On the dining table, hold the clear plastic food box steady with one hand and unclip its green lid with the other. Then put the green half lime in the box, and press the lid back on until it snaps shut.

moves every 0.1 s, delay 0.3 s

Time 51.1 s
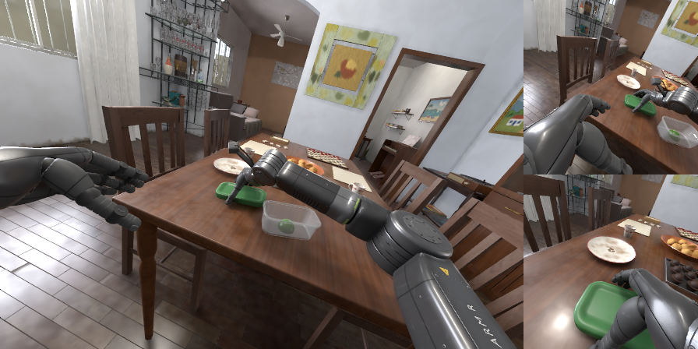C523 R495577381460591513511491599096t515484620i521605624m504609623r488608620l472607600e580543308 L462545307573557537545500411096t516512623i521395624m504394625r487393622l472395602e392523202

Rt500508502i500497500m500495500r500495500l500499500
Rt500501500i500500501m500495500r499495500l500505497
Rt499518504i500489502r499496500l500498501
Rt499535505i500480502m500492500
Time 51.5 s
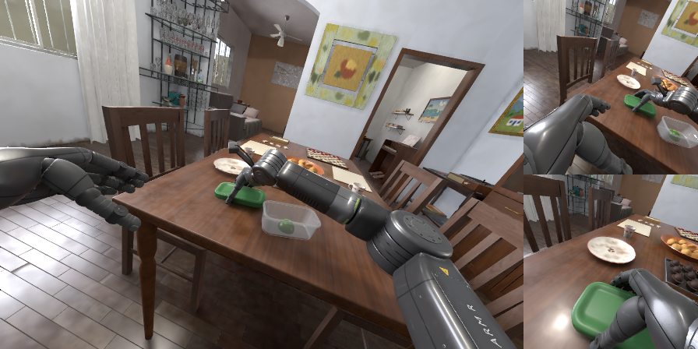C523 R495577381460591513511491599096t516486622i521599625m504599625r488600621l472601604e579543308 L462545307573557537545500411096t516512623i521395624m504394625r487393622l472395602e392523202

Rt500548503i499473501m500489500
Rt500547502m500488500r500493501l499496502
Rt500549502i500470499m500485499
R500499499i500470499m500484499r501493501
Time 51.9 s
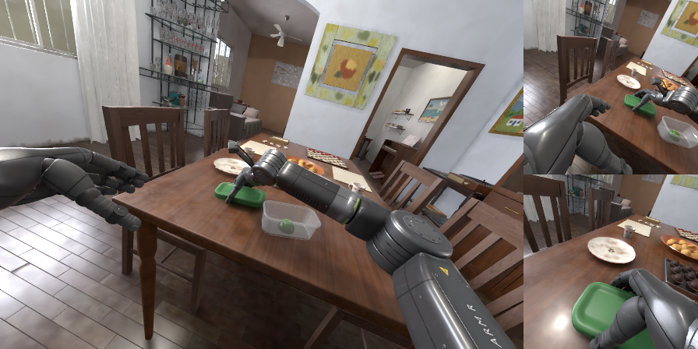C523 R495577382460591513511491599094t516488623i521598626m504597625r487597621l473601604e579543308 L461545307573557537545500411096t516512623i521395624m504394625r487393622l472395602e392523202

R500495499t499548501l499496502
R500489498
R500480498
R500472498t497549502l500496502
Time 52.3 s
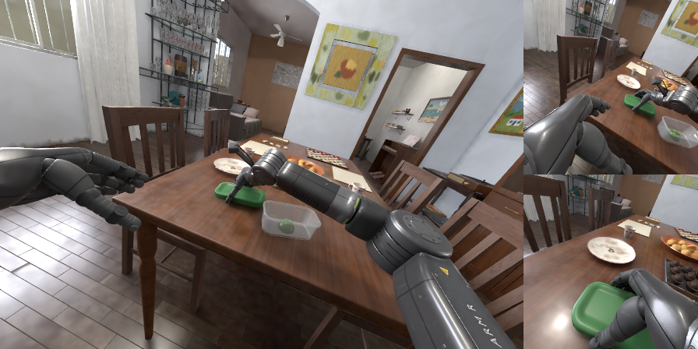C523 R495576381460591513511491599093t517489623i521597625m504597625r487596621l472600605e579543308 L461545307573557537545500411096t516512623i521395624m504394625r487393622l472395602e392523202

R502461498e493484499
R506456497500499500500t496547501i500481500m502483499e497483497
R520459492500497501500t496544501i500483499e514486493
R535470485500495502500
